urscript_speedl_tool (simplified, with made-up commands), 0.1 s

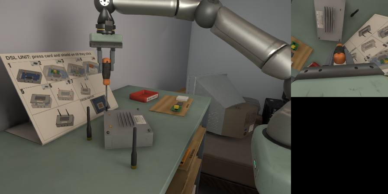R -143 102 735, 0 100 0, -92 0 -38, 31. Base. Camera 322, 1 28 96, 100 -4 0

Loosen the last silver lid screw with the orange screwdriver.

speedl(in_tool([0.000, 0.001, -0.040, 0.06, -0.05, 1.62]), a=5)
rq_move(204)
set_base([0.000, 0.000, 0.00])
